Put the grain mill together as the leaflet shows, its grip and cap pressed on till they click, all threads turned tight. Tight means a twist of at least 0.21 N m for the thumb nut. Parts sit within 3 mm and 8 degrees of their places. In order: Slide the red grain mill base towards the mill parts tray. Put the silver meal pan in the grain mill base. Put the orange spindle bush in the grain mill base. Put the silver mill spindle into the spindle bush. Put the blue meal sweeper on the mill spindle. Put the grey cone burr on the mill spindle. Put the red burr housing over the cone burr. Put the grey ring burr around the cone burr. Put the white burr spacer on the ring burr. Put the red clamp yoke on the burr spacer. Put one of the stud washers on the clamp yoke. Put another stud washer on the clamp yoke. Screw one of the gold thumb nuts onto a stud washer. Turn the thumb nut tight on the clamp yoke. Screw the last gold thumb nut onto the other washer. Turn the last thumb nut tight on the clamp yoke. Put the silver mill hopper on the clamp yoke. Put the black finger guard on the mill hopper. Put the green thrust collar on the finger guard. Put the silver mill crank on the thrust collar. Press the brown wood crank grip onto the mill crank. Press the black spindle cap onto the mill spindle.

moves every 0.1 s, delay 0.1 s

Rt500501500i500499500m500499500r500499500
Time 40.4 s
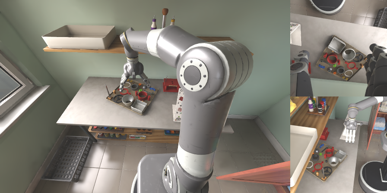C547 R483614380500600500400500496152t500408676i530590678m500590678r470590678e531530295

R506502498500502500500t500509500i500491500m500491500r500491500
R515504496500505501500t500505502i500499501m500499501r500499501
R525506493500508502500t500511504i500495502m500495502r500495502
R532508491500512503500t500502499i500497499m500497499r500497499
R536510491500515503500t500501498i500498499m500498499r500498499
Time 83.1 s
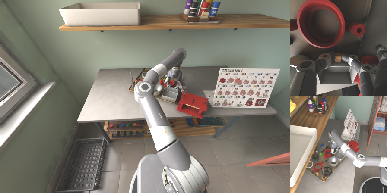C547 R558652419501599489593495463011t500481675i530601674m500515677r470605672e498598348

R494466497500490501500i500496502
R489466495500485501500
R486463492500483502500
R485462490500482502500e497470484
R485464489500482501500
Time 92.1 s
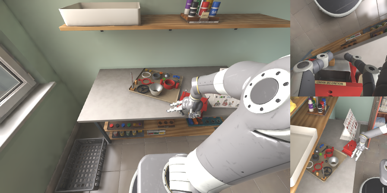C547 R570655349504600505410502543029t500473676i530625657m500525678r470621661e548525270

R500502504504500503500e497500500
R503501507503500502500e515501498
R504500509e530503497
R505500510e530504499
R506500510e522505503
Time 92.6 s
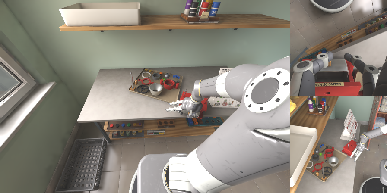C547 R570656352500599512410495543029t500473676i530625657m500525678r470621661e551525270

R504500510e517504504
R504500510e515504505
R505500509e513504505
R505500509t500499500e511504505
hold
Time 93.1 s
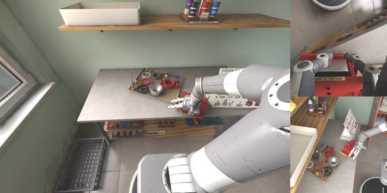C547 R573656358500599512410495543029t500473676i530625657m500525678r470621661e561528272

R500499502
hold
hold
R497492496e481495497
R491483492e459490494
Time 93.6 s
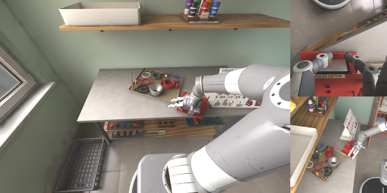C547 R573656359500599512410495543030t500472676i530625657m500525678r470621661e563528272

R484479493e448491496
R482481497499500500500t500501500e441495501
R483482499e444499503
R487487500e465501502
Re485501503
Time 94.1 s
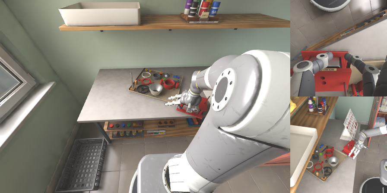C547 R566646357500599512410495543029t500472676i530625657m500525678r470621661e534524271

Re492501504
Re491501505
Re489502505
Re487503505
R498499501t500504500m500498500r500504496e485503506
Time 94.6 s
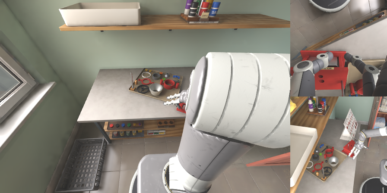C547 R565645357500599511410495543029t500473676i530625657m500525678r470621661e526525273

R484490508499500500500m500496500e478504504
R468481517t500503499m500497499e475505502
R465482525499501500500t500508497i500497502m500488496r500502498e483504507
R472487531498501500500t500502500i500500499m500499500r500505496e485507519
R480492536498501501500t500506498i500498502m500492498r500502498e477513530
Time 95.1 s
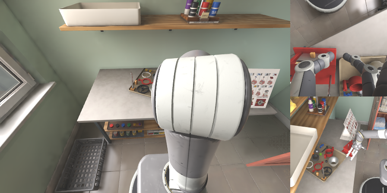C547 R554639364501599510410496544020t500477675i530624658m500520677r470620661e516527276

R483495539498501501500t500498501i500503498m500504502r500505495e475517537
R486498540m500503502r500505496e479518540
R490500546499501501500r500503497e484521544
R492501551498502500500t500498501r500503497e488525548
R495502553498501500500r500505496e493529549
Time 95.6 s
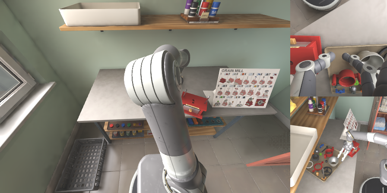C547 R544636386500600506411497546018t500478675i530624657m500520678r470621661e503537298

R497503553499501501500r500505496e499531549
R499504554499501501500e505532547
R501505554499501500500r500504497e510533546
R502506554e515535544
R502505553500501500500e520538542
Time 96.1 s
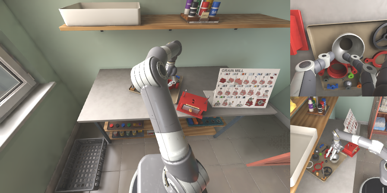C547 R543638415500600500412500548020t500477676i530624658m500520678r470624658e504556325

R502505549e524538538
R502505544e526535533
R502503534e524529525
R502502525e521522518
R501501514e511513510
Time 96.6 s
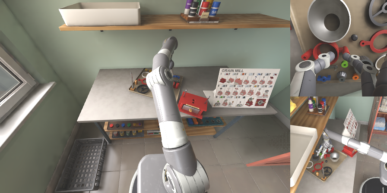C547 R543642440500600499413501549020t500477676i530624658m500520678r470624658e517576346

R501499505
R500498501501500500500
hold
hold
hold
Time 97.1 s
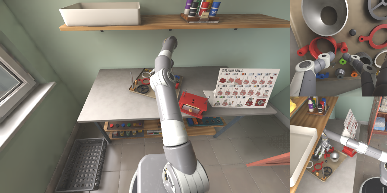C547 R543642444500600500413500549020t500477676i530624658m500520678r470624658e520580348

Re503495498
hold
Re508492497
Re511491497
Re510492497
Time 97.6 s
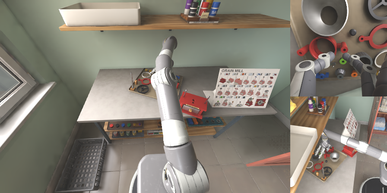C547 R544642444500600500413500549020t500477676i530624658m500520678r470624658e523578348

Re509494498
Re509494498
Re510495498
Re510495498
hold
